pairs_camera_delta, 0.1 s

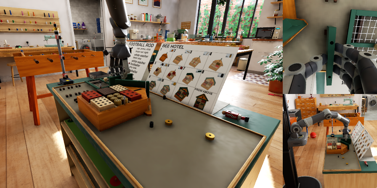R -113 -100 843, -4 91 40, -64 -33 69, 10, tips 0 -17 175, 30 16 178, 0 16 178, -30 16 178. Camera 309, 0 -93 -36

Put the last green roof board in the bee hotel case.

position x=+0 y=-12 z=-4 grip=-10 thumb thumb_x=+0 thumb_y=+10 thumb_z=-4 index index_x=+0 index_y=-6 index_z=-2 middle middle_x=+0 middle_y=-5 middle_z=-1 ring ring_x=+0 ring_y=-5 ring_z=-1
